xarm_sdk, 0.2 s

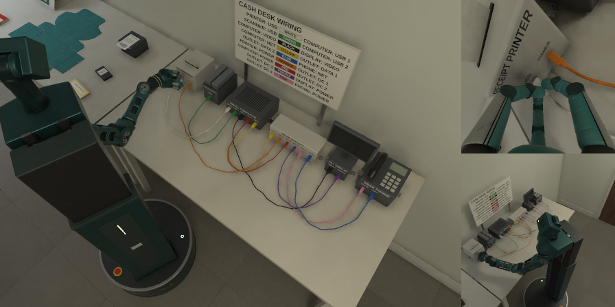R 465 -528 55, 26 -67 -69, -26 65 -72, 6, tips 0 4 140, 13 8 151, -13 7 151. Base. Camera -752 -178 1292, 47 -25 -85, -50 -87 -3
arm.set_servo_cartesian([465.2, -528.0, 54.6, -134.0, -0.1, -158.5])
arm.set_gripper_position(35)
arm.move_thumb(0.0, 4.3, 139.6)
arm.move_index(13.1, 7.6, 150.6)
arm.move_middle(-12.6, 7.3, 150.6)
base.move(0.0, 0.0, 0.0)

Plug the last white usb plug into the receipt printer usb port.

arm.set_servo_cartesian([467.6, -535.5, 54.6, -133.7, 0.0, -158.4])
arm.set_gripper_position(86)
arm.move_thumb(0.0, 5.1, 139.7)
arm.move_index(-18.6, -10.3, 125.1)
arm.move_middle(18.0, -10.5, 125.2)
base.move(0.1, 0.0, 0.0)
